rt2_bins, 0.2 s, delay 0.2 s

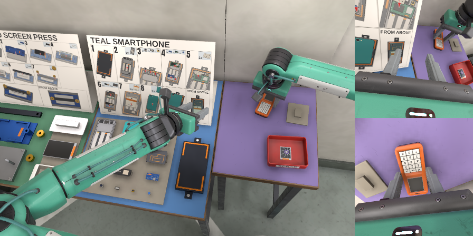R 671 -56 21, 0 -1 -100, 57 82 -1, 47. L 603 193 148, 60 -58 -56, -57 -80 22, 50. Base. Camera 150 190 937, 48 7 -88, -8 -99 -12

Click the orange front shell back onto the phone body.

0 128 128 128 128 128 128 169 128 128 128 128 128 128 140 128 128 128
